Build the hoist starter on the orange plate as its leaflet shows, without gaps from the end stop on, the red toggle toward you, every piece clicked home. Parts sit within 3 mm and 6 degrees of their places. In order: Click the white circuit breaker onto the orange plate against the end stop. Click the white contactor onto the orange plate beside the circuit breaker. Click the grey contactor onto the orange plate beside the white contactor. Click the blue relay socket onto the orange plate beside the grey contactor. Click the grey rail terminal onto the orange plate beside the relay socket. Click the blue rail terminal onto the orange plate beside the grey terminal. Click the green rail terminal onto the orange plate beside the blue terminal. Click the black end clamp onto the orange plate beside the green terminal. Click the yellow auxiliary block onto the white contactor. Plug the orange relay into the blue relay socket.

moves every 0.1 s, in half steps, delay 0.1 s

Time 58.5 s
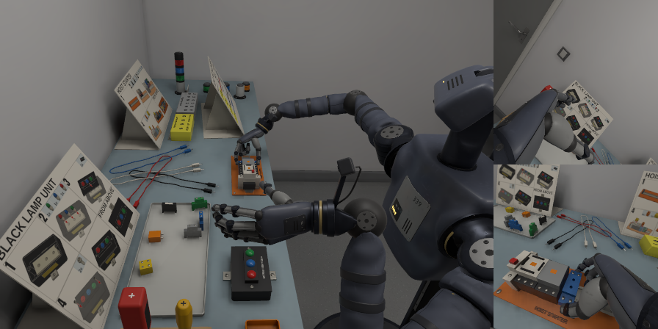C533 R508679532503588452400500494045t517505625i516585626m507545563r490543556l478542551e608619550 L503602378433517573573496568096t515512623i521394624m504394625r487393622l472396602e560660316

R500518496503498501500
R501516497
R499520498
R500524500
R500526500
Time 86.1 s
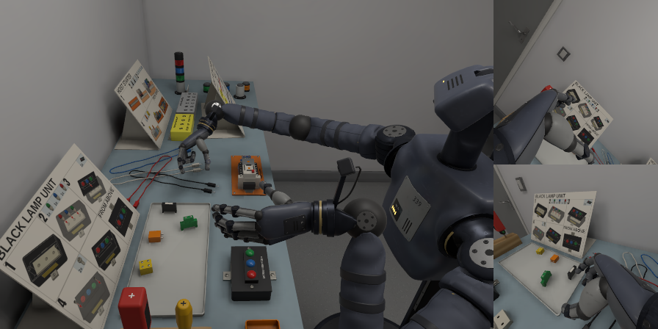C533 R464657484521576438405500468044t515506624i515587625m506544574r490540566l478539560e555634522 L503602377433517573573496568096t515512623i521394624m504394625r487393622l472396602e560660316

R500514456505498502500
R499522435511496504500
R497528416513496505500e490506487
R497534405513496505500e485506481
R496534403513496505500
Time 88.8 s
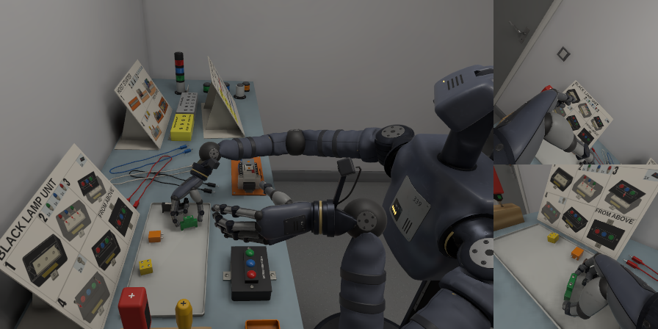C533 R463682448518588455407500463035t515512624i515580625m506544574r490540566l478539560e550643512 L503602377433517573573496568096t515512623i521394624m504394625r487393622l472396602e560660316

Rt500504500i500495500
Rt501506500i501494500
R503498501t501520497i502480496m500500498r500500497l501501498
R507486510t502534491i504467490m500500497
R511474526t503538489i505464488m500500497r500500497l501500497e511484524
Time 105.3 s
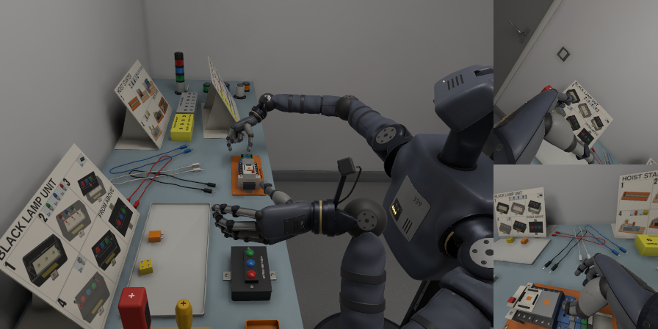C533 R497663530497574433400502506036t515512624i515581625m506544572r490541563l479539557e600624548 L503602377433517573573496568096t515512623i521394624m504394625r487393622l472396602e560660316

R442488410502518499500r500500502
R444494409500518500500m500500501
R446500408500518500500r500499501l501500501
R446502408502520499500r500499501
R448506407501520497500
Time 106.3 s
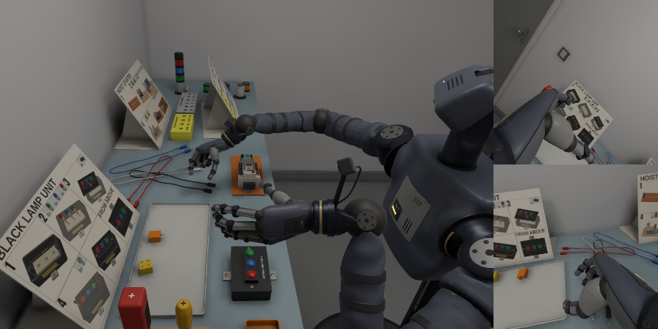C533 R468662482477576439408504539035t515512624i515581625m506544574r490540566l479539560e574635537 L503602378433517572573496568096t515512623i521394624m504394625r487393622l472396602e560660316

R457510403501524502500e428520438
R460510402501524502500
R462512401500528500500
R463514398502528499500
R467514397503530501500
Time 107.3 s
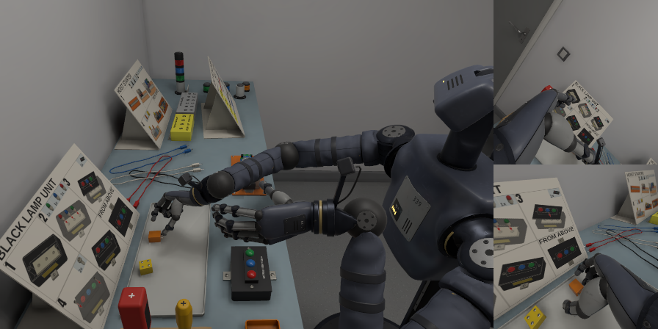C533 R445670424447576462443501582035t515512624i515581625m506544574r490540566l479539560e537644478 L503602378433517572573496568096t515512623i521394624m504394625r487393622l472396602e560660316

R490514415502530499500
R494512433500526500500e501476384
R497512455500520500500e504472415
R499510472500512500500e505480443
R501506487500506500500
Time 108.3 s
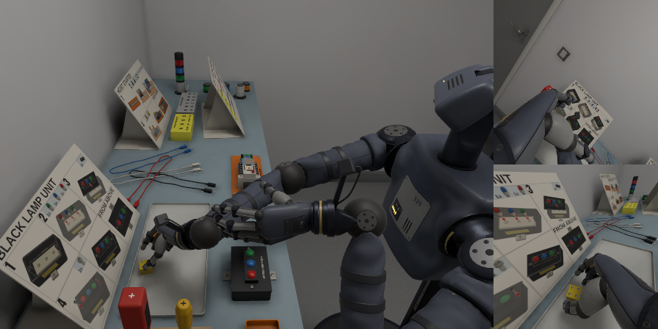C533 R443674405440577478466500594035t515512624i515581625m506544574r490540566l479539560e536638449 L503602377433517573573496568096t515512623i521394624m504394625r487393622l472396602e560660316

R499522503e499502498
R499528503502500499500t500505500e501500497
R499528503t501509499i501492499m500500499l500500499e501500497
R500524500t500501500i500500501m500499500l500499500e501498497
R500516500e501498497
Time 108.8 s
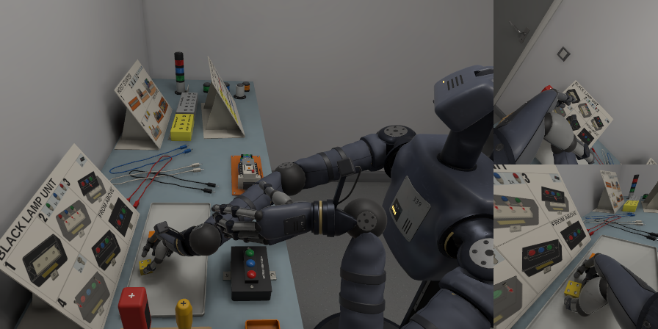C533 R442681405440577479466500594022t516521624i516573625m506544574r490540566l479539559e537638448 L503602377433517573573496568096t515512623i521394624m504394625r487393622l472396602e560660316

R502508499i499503500m500500501e500498500
hold
hold
Rl500501500
Rt500505500i500497500
R500502500i500496500
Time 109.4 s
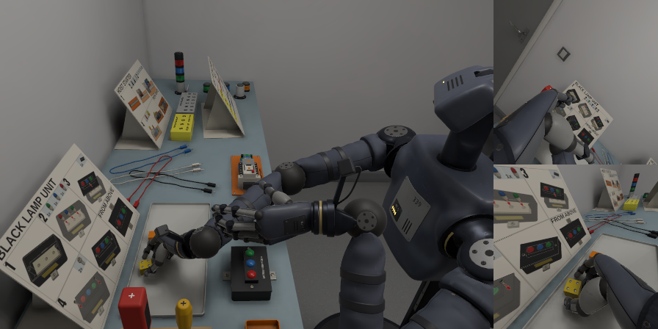C533 R442682405440577478466500594025t515519624i515575625m506544575r490540566l478539560e537638448 L503602377433517573573496568096t515512623i521394624m504394625r487393622l472396602e560660316

R502502499t499505500i500496500
R502502499t500504500i500496500
Rt500504500i500496500
Rt500504500i500496500
Rt500504500i500496500
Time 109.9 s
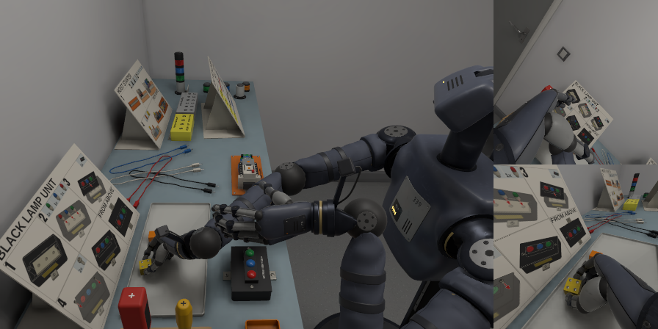C533 R442682405440577479466500594015t515526624i515569625m506544575r490540566l478539560e537638448 L503602377433517573573496568096t515512623i521394624m504394625r487393622l472396602e560660316

Rt500500499i501500500
R501496502t501513496i502487496m500500498r500500499l501500499
R502484510498494501500t503527491i504474491m500500497r500500497l501500497
R503468523498488501500t504536485i505466485m500500497
R508462547500480500500m500500497r500500497l501500497
R515462568500472500500i505466485m500500497r500500497
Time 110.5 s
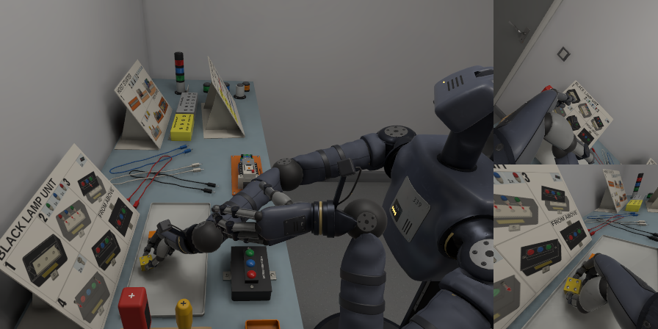C533 R443678408441577474460500592012t515529624i517567625m507544572r490540563l479539557e534637461 L503602377433517573573496568096t515512623i521394624m504394625r487393622l472396602e560660316

R520464585499466498500m500500497l500500498e503490650
R527466591498462496500t505534485m500500497r500500497l500500498e518484652
R534466595498460496500e535486651
R539470597499462498500m500500497r500501497l500501498e546482642
R542472599499462498500
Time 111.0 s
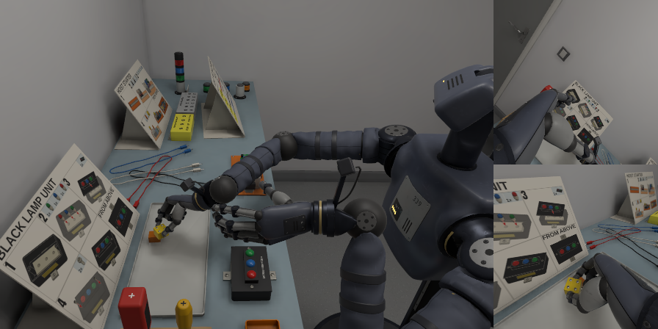C533 R451668431454577456432501573012t515529624i515567625m507544567r490540559l479540554e541634502 L503602377433517573573496568096t515512623i521394624m504394625r487393622l472396602e560660316

R544474599501462497500m500500497l500501498
R548476597499466498500
R551480595499466498500m500501498r500501499l500501499
R555482594499468498500
R556482591499470498500e586474575
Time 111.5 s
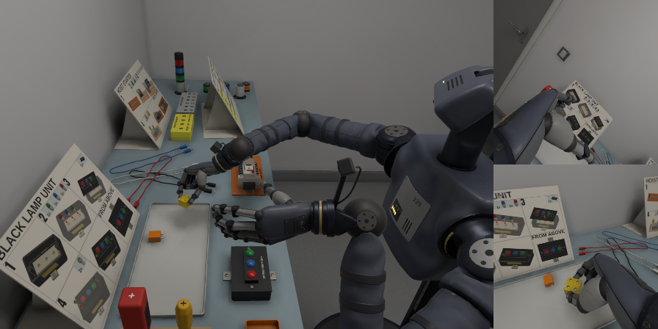C533 R465662458472578444412502547012t515529624i515567625m507544563r490542557l478541551e562629530 L503602377433517573573496568096t515512623i521394624m504394625r487393622l472396602e560660316

R560482589498470501500r499501499e588472566
R562484589498472501500e592476558
R563488588500474500500
R565490587498474501500
R569492585498476501500
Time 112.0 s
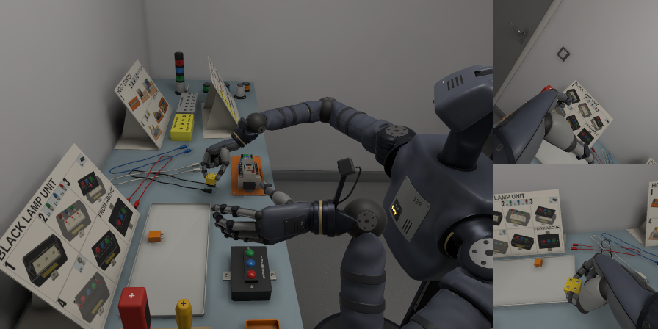C533 R483658482487578438403502523012t515529624i515567625m507545563r489542556l478542551e587623545 L503602378433517573573496568096t515512623i521394624m504394625r487393622l472396602e560660316

R570496583499478503500
R569498581499478503500
R567504577498478501500
R558510566500480500500
R547514556500484500500
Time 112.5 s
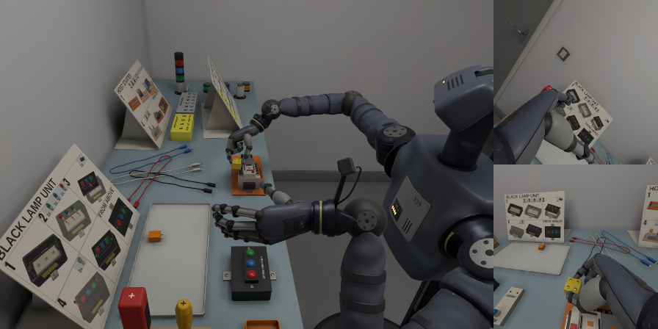C533 R503657503498577436400500502012t515529624i515567625m507545563r489542556l478542551e608618550 L503602378433517573573496568096t515512623i521394624m504394625r487393622l472396602e560660316

R532518538499488498500
R521518521499492498500
R509512509
hold
R500500500
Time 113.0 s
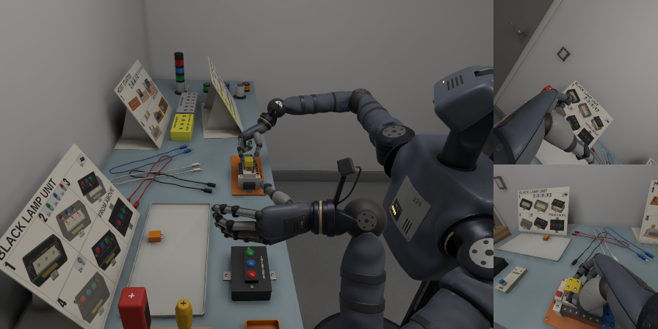C533 R510661511504576436400500495012t515529624i515567625m507545563r489542556l478542551e611617550 L503602378433517573573496568096t515512623i521394624m504394625r487393622l472396602e560660316

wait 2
R502504499501500502500
R504508500499498503500
R504512500
R502514499499500503500
R500516500
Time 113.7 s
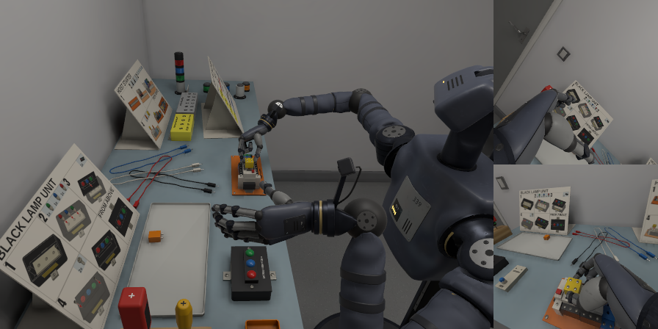C533 R510663511503576435400499494012t515529624i515567625m507545563r489542556l478542551e611617550 L503602378433517573573496568096t515512623i521394624m504394625r487393622l472396602e560660316

R500516500
R500516500
R500520500
R500526500
R500530500
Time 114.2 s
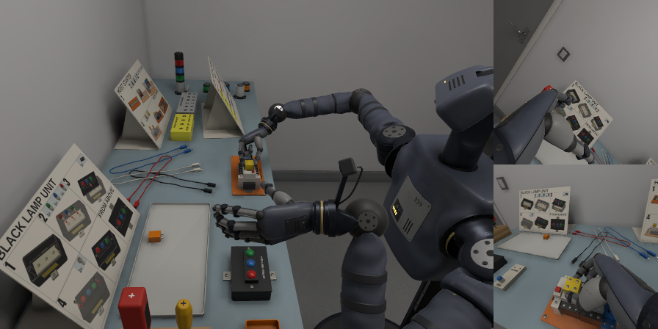C533 R510665511501576435400497494012t517529624i515567625m507545563r489542556l478542551e611617550 L504602377433517573573496568096t515512623i521394624m504394625r487393622l472396602e560660316

R500536500
R499538498
R499538498
R499536498
R498526496
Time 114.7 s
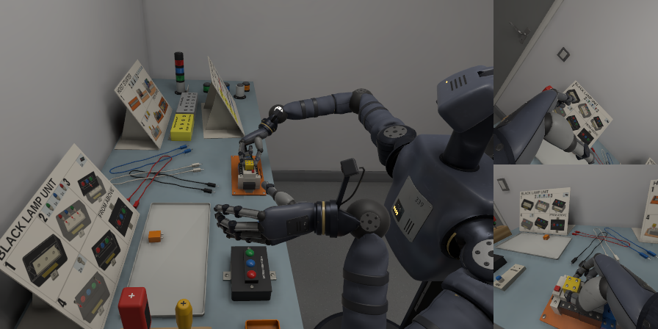C533 R510666511501576435400496494012t519529623i516567625m507545563r489542556l478542551e611618550 L504601377433516573573496568096t515512623i521394624m504394625r487393622l472396602e560660316

R498514496 L493502503
R498506496
R499500498
R499500498
R500500500 L498500501
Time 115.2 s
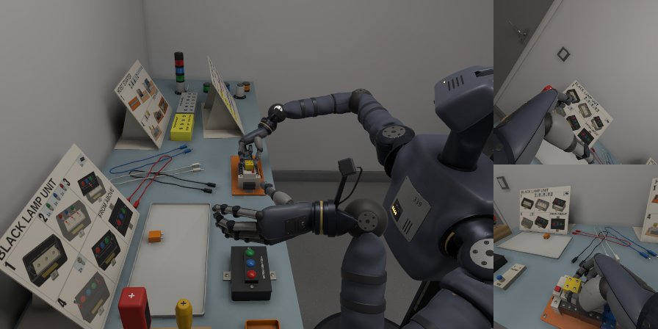C533 R510666511502576435400498493012t517529624i515567625m507545563r489542556l478542551e611618550 L503602377433517573573496568096t515512623i521394624m504394625r487393622l472396602e560660316

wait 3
Rt501518494i503482494
Rt500499500i500499500
R500498500t500499500i500501500
R499494498t500498500i500502500
R498480496500502500500t500497500i500503500
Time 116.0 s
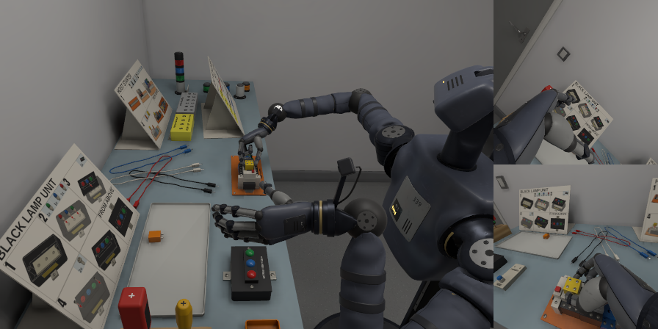C533 R510665511503576435400498494016t517526624i515569625m507545563r489542556l478542551e611617550 L503602377433517573573496568096t515512623i521394624m504394625r487393622l472396602e560660316

R491466491500506500500t500492500i500507500m500499503r500499502l500499501
R472458477500516500500t499492500i500505500m500499506r501497503l500500503
R452458462502526499500t499495500i500502500m500500506r500499506l500499503
R436470450501530497500t499499500m500500506r500499504l501497504
R423482440501532497500m500500505l501498504
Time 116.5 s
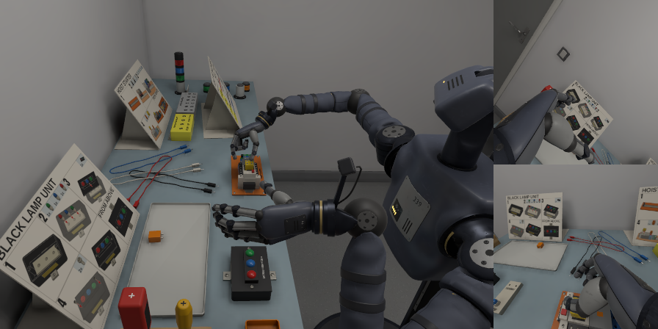C533 R500655503492577436401499511026t516518624i515575625m507544570r490540561l478540555e606619549 L503602377433517573573496568096t515512623i521394624m504394625r487393622l472396602e560660316

R419496436501532497500r500500502l501499504
R418506434499534498500m499500502r500500502e415518481
R419512431499534498500r500500502
R422516429502534499500m500500501r500500502l500500501
R426524428502536499500r500500502
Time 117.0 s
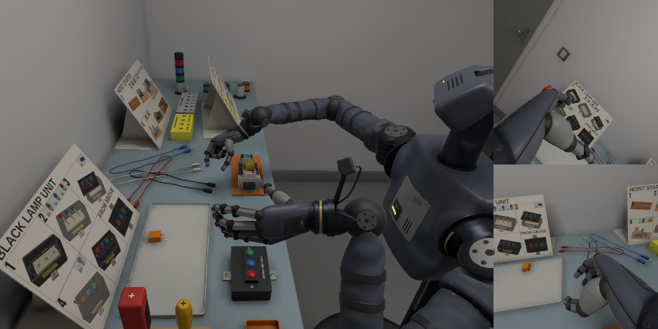C533 R477657485475577442409501541026t515518624i515574625m506544574r490540564l479539559e582625543 L503602378433517572573496568096t515512623i521394624m504394625r487393622l472396602e560660316

R430524426500538500500
R435528424500540500500
R440530424500540500500
R443530422500538500500e412522417
R448532423503538501500e416518406
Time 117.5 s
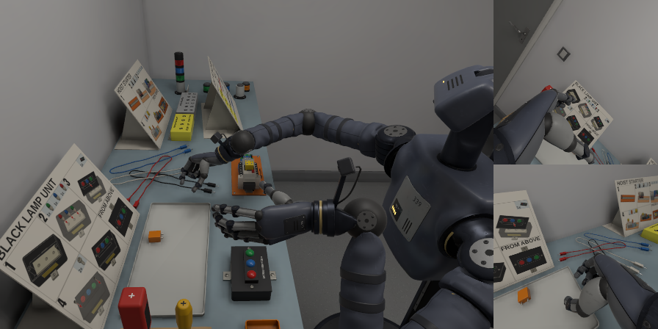C533 R458664464456577454429502570026t515518624i515574625m506544574r490540566l478539559e556632524 L503602377433517572573496568096t515512623i521394624m504394625r487393622l472396602e560660316

R452530423503538501500e423522396
R458532425501538502500e434524391
R463532427501538502500e442518386
R469530431503538501500
R476524436503538501500
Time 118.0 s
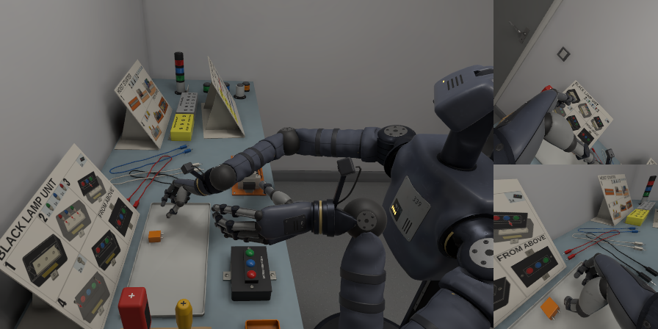C533 R446672445442577473458500591026t515518624i515574625m506544574r490540566l478539559e539637494 L503602377433517572573496568096t515512623i521394624m504394625r487393622l472396602e560660316

R481520443500536500500
R487516456500530500500
R492512467500524500500
R494510476500518500500
R498508486500514500500
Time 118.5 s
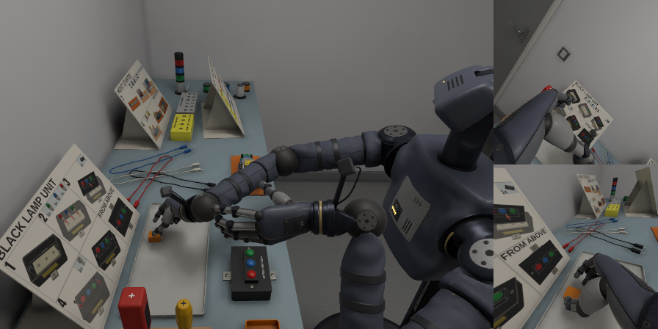C533 R442676434437577489483500599026t515518624i515574625m506544574r490540566l478539559e534638469 L503602377433517572573496568096t515512623i521394624m504394625r487393622l472396602e560660316

R499506494
hold
R500500500
hold
R500502500
R500514500
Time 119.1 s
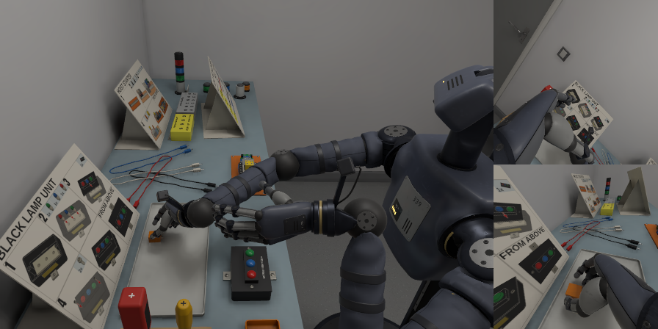C533 R442677433436577491486500599026t515518624i515574625m506544574r490540566l478539559e534639466 L503602377433517573573496568096t515512623i521394624m504394625r487393622l472396602e560660316

R501528502
R500530500
R500526500
R500514500
hold
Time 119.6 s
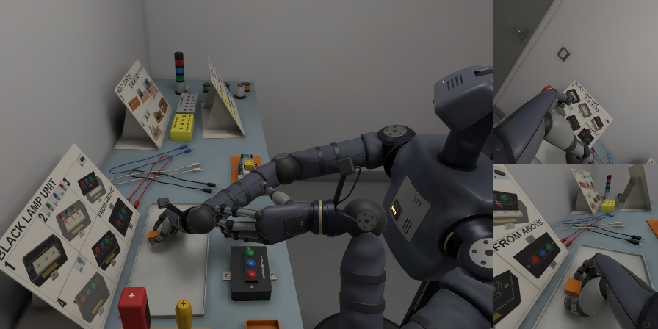C533 R442684433436577491486500599026t515518624i515574625m506544574r490540566l478539559e535642465 L503602377433517573573496568096t515512623i521394624m504394625r487393622l472396602e560660316

hold
R503502501t499503500i500497500
R503504501501498502500t499504500i500496500
Ri500496500
R500500500500500500500t500504500i500496500
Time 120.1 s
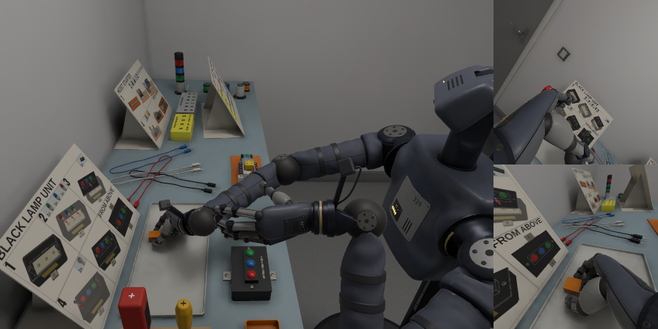C533 R442684433436576491486499599021t515522624i515571625m506544574r490540566l478539559e535642466 L503602377433517573573496568096t515512623i521394624m504394625r487393622l472396602e560660316

Ri500496500
Rt500503500i500496500
Rt500503500i500496500
Rt500503500i500496500
R501494502500494500500t500503500i500501500e498494516
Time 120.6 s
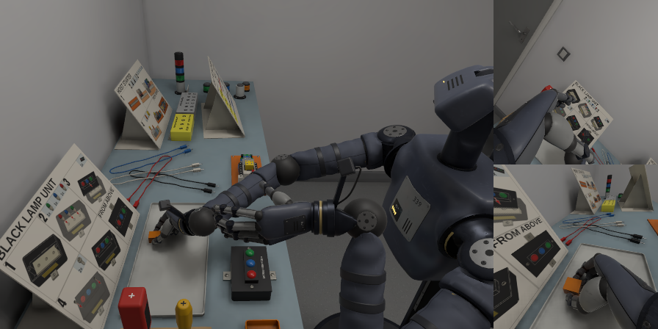C533 R442684433436576491486500599015t515526624i515567625m506544574r490540566l478539559e535642466 L503602377433517573573496568096t515512623i521394624m504394625r487393622l472396602e560660316

R502488505500488500500i501496499e498490534
R503484512500480500500t501510498i502488497m500500497r500501498l501501498
R502486514500472500500t502517495i503480494r500500497
R506488517499468498500t502518494m500500497r500500497l501501497
R508488518499464498500t502520494i502481494m500500497r500500497
